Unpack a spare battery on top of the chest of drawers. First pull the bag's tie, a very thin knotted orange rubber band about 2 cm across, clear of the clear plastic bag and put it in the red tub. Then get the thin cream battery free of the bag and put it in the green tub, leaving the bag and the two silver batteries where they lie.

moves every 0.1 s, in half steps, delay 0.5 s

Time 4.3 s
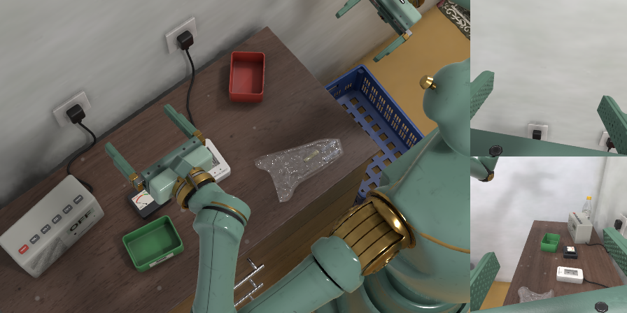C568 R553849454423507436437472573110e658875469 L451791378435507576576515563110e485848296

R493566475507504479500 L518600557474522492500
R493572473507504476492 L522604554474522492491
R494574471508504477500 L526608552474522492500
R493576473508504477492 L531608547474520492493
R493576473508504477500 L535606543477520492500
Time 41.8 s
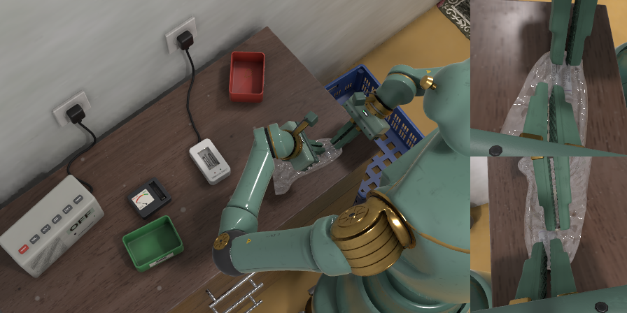C568 R548933429433561458447500585006e656889453 L540936427558577525540500408005e489876346

hold
hold
hold
hold
hold
hold
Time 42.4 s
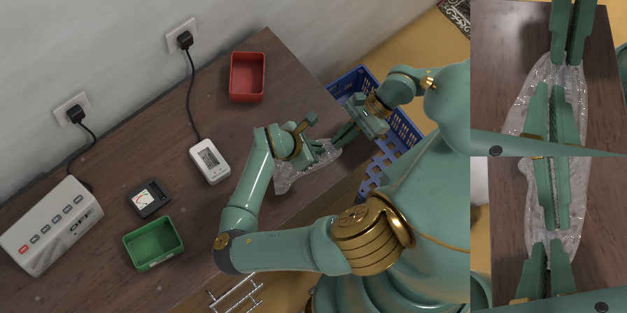C568 R548933429433561458447500585006e656889453 L540936427558577525540500408005e489876346

hold
hold
hold
hold
hold
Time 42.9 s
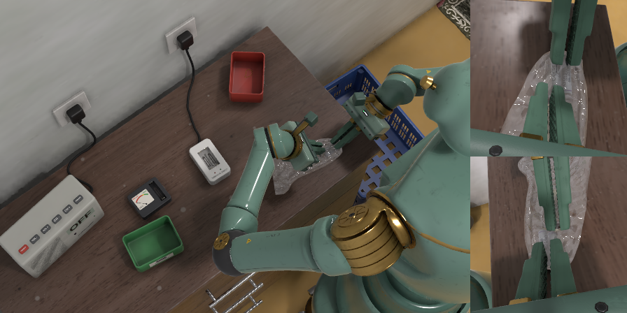C568 R548933429433561458447500585006e656889453 L540936427558577525540500408005e489876346

hold
hold
hold
hold
hold
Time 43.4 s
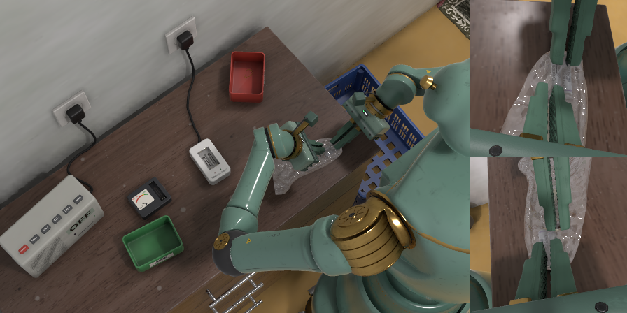C568 R548933429433561458447500585006e656889453 L540936427558577525540500408005e489876346

hold
hold
hold
hold
hold
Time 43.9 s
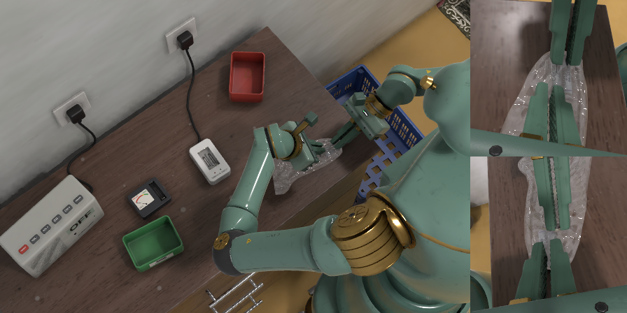C568 R548933429433561458447500585006e656889453 L540936427558577525540500408005e489876346

hold
hold
hold
hold
hold
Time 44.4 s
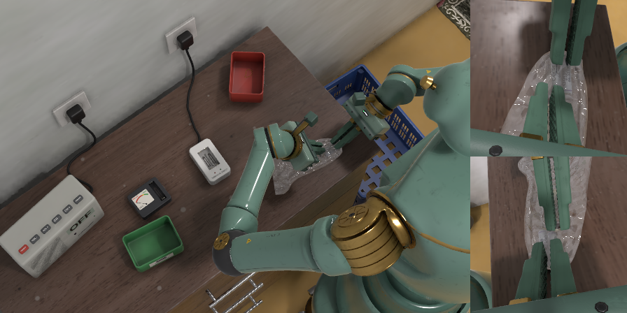C568 R548933429433561458447500585006e656889453 L540936427558577525540500408005e489876346

hold
hold
hold
hold
hold
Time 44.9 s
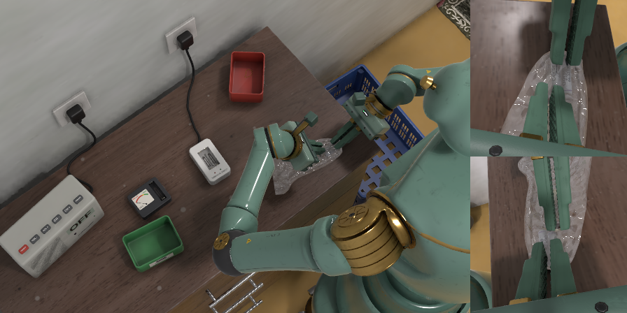C568 R548933429433561458447500585006e656889453 L540936427558577525540500408005e489876346

hold
hold
hold
hold
hold
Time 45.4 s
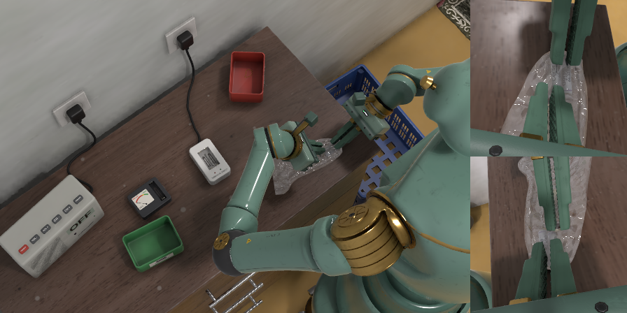C568 R548933429433561458447500585006e656889453 L540936427558577525540500408005e489876346

hold
hold
L498500496499498502504
L498494492498494503500
L494494487497490505500
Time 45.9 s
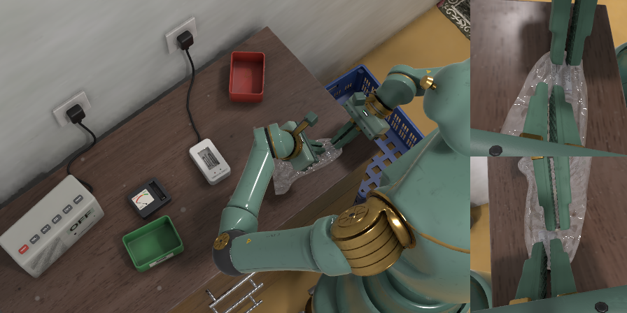C568 R548933429433561458447500585006e656889453 L540936427558577525540500408005e489876346

L487498486497486505500
L485500487497486505500
L484500488498488503500
L488500493
L495500497499498502500
